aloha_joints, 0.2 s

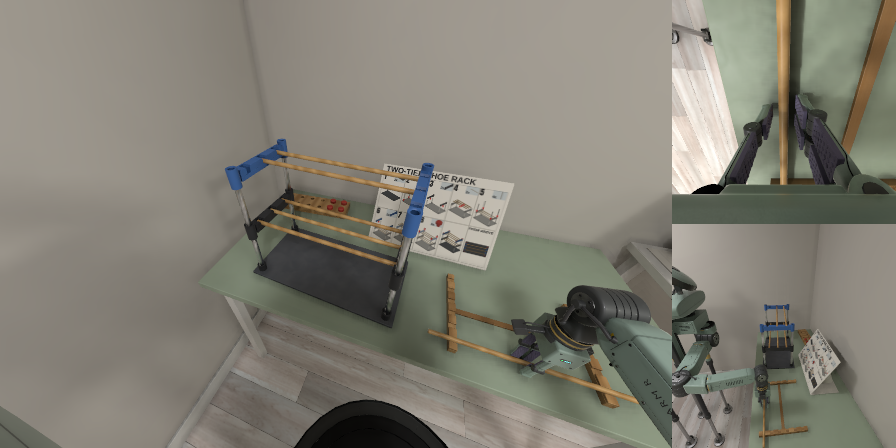R joints 96 87 -92 106 -93 89 -79, 582 -330 26, 0 0 -100, 100 -1 0, 28. Torso joints 605. Base. Camera 236 29 624, 72 26 -64, 34 -94 0
[1.678, 1.516, -1.611, 1.857, -1.631, 1.551, -1.380, 0.24, 0.605, 0.000, 0.000, 0.000]

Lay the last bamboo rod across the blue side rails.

[1.678, 1.516, -1.611, 1.858, -1.631, 1.551, -1.380, 0.00, 0.605, 0.000, 0.000, 0.000]
